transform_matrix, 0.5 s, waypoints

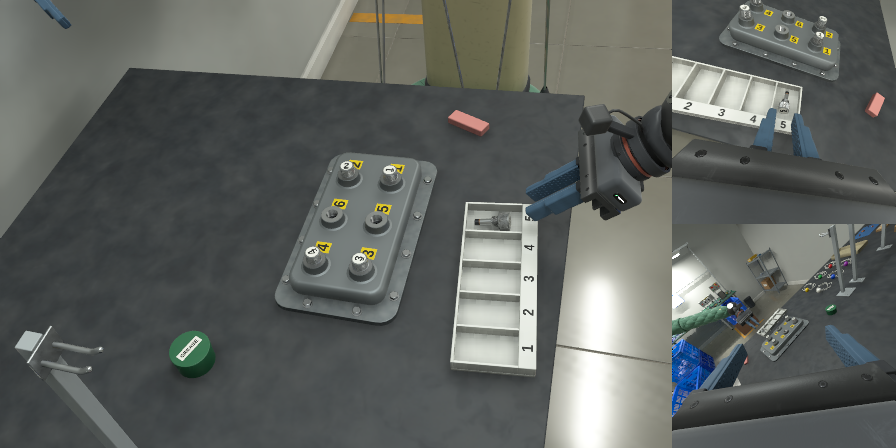R 814 -270 286, 47 84 -27, 80 -54 -27, 110. L 852 314 56, 13 -76 -64, -99 -17 0, 23. Camera 1469 387 718, -58 -34 -74, -35 92 -15
right matrix: 0.369 0.799 0.475 0.814 0.089 -0.539 0.838 -0.270 0.925 -0.266 -0.270 0.286; gripper: 0.110
left matrix: 0.112 -0.985 0.131 0.852 -0.632 -0.172 -0.755 0.314 0.767 0.002 -0.642 0.056; gripper: 0.023

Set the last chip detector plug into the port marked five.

right matrix: 0.368 0.800 0.475 0.813 0.089 -0.538 0.838 -0.270 0.926 -0.266 -0.269 0.286
left matrix: 0.113 -0.985 0.132 0.854 -0.633 -0.173 -0.755 0.278 0.766 0.002 -0.642 0.033
